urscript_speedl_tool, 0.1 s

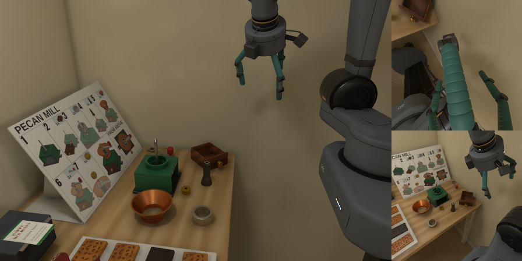R 212 237 841, 21 88 43, -31 -36 88, 128. Camera 544, 0 42 91, 100 0 0

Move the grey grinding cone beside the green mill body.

speedl(in_tool([0.127, -0.063, -0.001, -0.09, 0.24, 0.61]), a=5)
rq_move(44)
